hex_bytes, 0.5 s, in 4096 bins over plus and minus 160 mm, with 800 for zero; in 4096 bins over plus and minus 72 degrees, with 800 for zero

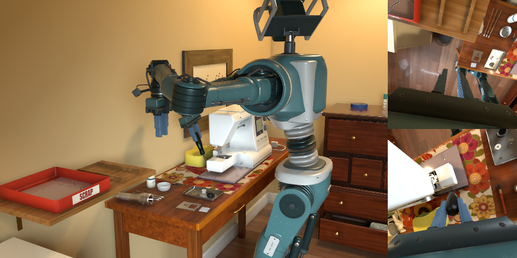R 8 432 1813, 32 95 3, -56 21 -80, 25. L -112 287 1286, 0 100 1, 48 0 88, 24. Base. Camera 1382, 0 21 98, 100 2 0

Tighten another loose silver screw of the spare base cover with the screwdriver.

7F47F17FC7FB801165FF5800800800800800800C65800800800
